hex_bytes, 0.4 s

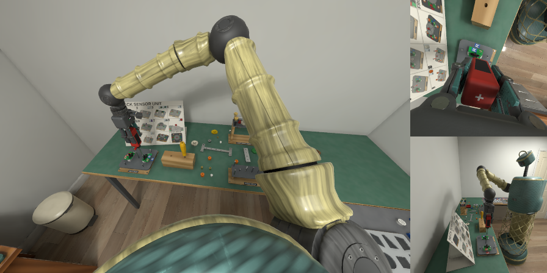R -373 493 510, 1 100 -1, -13 -1 -99, 42. Base. Head -24 44. Camera 725, 0 69 72, 100 0 0

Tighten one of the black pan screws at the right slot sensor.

800806848800800800B7C800800800800800
